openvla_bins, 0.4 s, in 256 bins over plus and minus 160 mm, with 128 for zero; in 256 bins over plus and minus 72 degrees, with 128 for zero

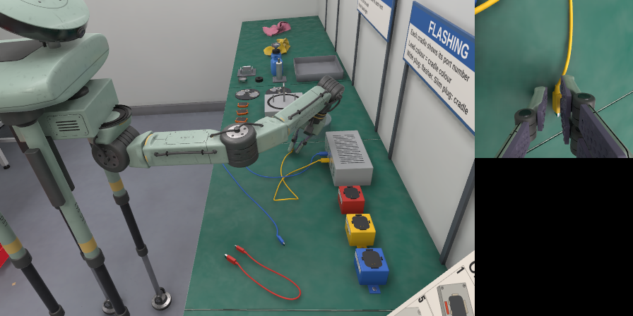R 206 -40 1247, -32 70 64, -90 -44 3, 14. Base. Camera 1525, -9 -82 -57

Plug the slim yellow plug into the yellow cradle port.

128 132 130 128 128 128 30 128 128 128
